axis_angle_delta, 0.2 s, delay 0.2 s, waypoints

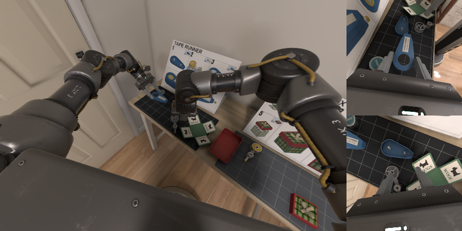R 520 75 66, 43 8 -90, 18 -98 0, 60. L 637 273 59, -27 -72 -64, -94 35 0, 56. Camera 122 20 586, 58 16 -80, 26 -96 0

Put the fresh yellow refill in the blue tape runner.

right position: -1.8 -10.6 -0.1; rotation: 0.00 0.04 -1.00 14.0
left position: 0.0 0.0 0.0; rotation: -0.12 -0.25 -0.96 0.3; gripper: 4.7
